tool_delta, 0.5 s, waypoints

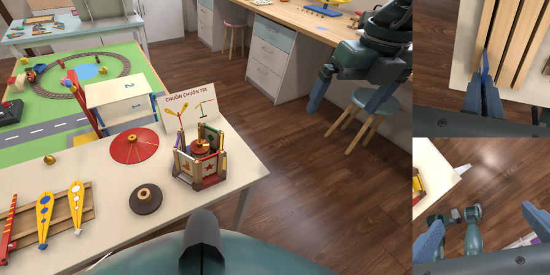R 272 246 314, -1 100 0, 100 1 2, 110. L -648 422 23, 0 100 -1, 90 1 44, 4. Base. Camera 1259, 0 73 68, 100 0 0

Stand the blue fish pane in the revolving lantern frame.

L501511456500500506496 B500500500
